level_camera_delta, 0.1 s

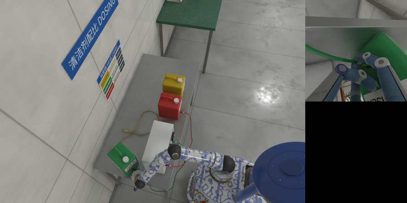R -255 1709 421, -24 84 48, -69 -49 53, 16, tips 0 28 100, 10 2 146, -8 3 145. Base. Camera 2559, -6 85 53, 100 8 0

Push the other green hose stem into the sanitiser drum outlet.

R503500497500500500498t500500502i481497489m517496490 B500500500
